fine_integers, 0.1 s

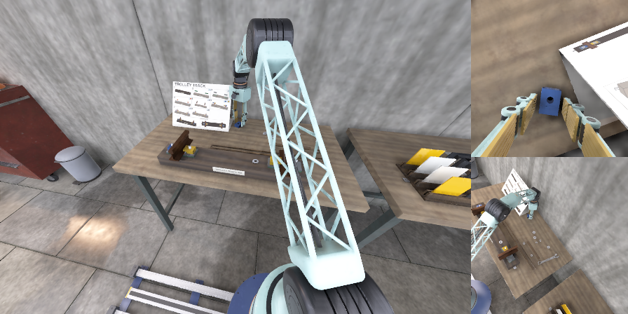R 1007 -188 37, 0 0 -100, 87 50 0, 56. Base. Head -20 42. Camera 59 182 597, 70 -25 -66, -34 -94 0
100702,-18779,3695,-15722,-27173,-14,5575,0,0,0,-3440,7273

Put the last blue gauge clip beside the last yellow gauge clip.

100735,-18685,3695,-15722,-27173,-14,1574,-9,-14,-1,-3433,7272
